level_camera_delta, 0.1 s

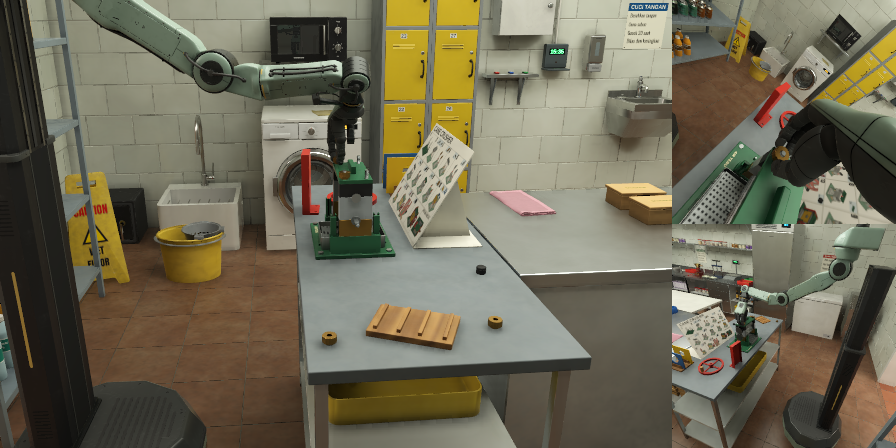R 6 380 1623, 0 100 0, -18 0 98, 19, tips 20 36 148, 30 75 149, 8 73 149, -13 49 72. Base. Camera 1460, 0 33 94, 100 0 0

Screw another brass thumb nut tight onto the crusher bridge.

R500500500500515500484t501522493i498490497m499488495r500501498
